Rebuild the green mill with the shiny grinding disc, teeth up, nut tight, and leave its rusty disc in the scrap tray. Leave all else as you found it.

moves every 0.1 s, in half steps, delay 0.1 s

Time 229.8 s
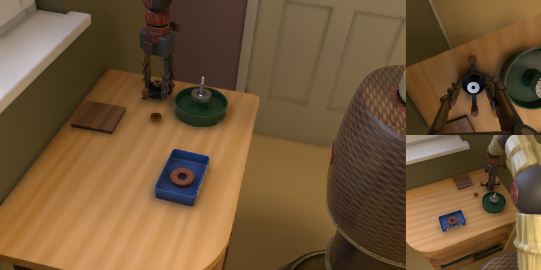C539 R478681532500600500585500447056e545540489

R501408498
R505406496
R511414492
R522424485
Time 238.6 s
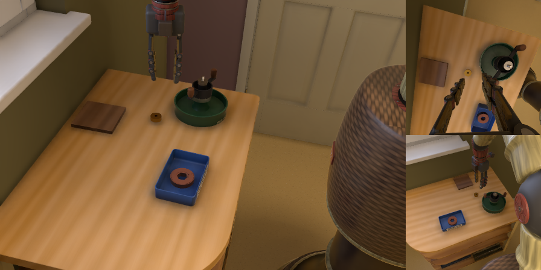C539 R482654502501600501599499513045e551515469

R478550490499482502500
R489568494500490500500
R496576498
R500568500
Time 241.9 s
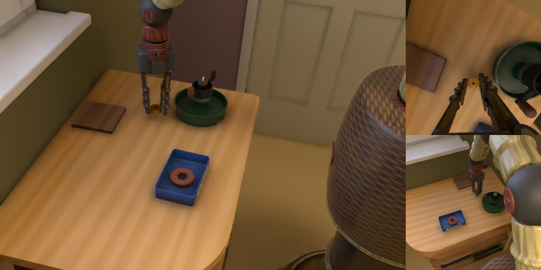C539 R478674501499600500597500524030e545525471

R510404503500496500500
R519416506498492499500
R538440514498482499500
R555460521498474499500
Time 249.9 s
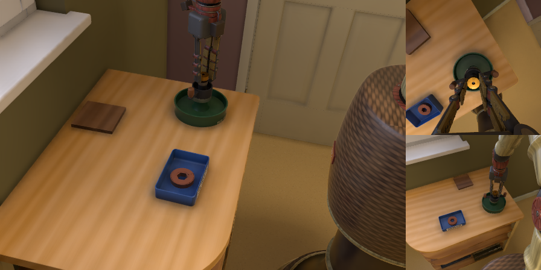C539 R510658513500600500572500570030e565507477

R502502501
R504502502
R505502503
R506500501
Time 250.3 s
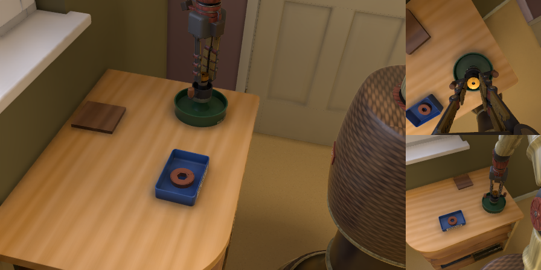C539 R510658513500600500571500570030e565507477

hold
R507502499
hold
R506502501
R507502504
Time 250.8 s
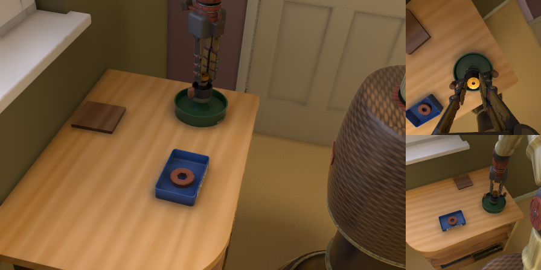C539 R510658513500600500571500570030e565507477

R509502505
R511502506
R502496501
hold
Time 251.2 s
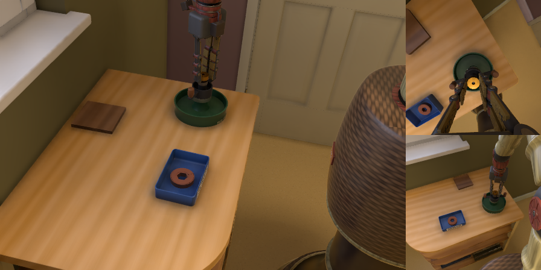C539 R510658513500600500571500570030e565507477

hold
hold
hold
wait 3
R502498501500512500500
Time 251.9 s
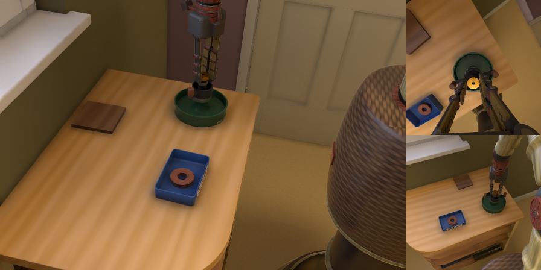C539 R510658513500600500571500570030e565507477

R502498501500524500500
R502498501500540500500
R502498501500558500500
R502498501500582500500
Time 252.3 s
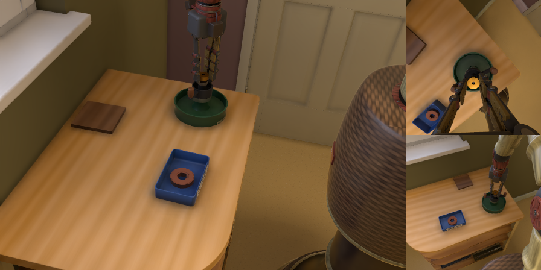C539 R510658513500600500588500548030e565507477

R502500501500602500500
R502500501500612500500
R502500501500614500500
R502500501500616500500
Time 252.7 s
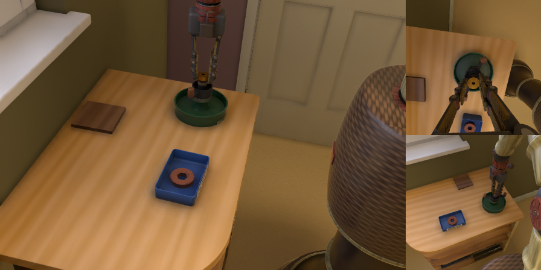C539 R510658513500600500596500474030e565507477

R502500501500616500500
R502500501500614500500
R502500501501614498500
R502500501501614498500
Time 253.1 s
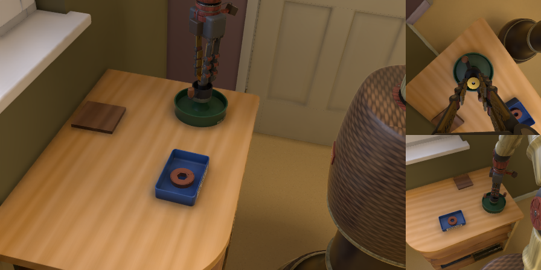C539 R510658513500600500546500411030e565507477

R502500501500614500500
R502500501500614500500
R504500502501610498500
R504500502501586498500
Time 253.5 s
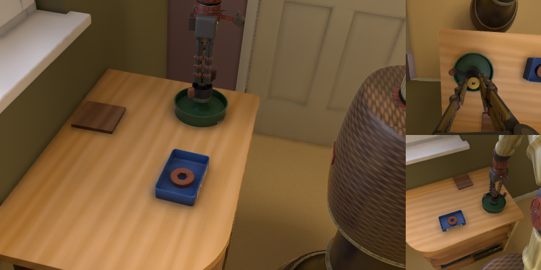C539 R510658514500600500468500405030e565507477

R502500501500558500500
R502500501500542500500
R502500501501538498500
R502500501500538500500
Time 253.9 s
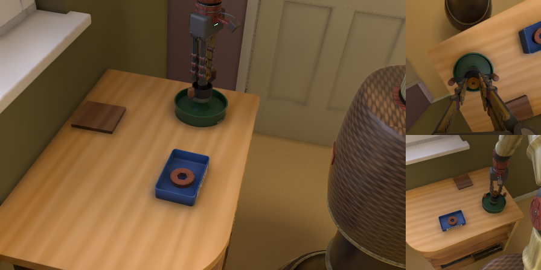C539 R510658514500600500437500422030e565507477

R504500502500542500500
R504500502501568498500
R504500502501596498500
R504500502500612500500
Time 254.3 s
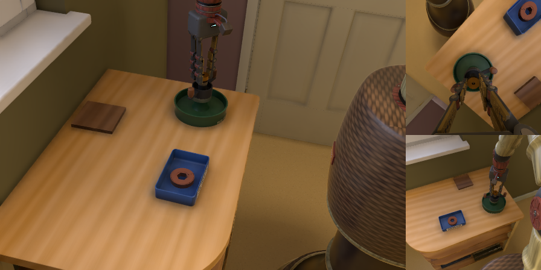C539 R510658514500600500408500460030e565507477

R504500502500614500500
R502500501501614498500
R502500501501614498500
R503500499500614500500
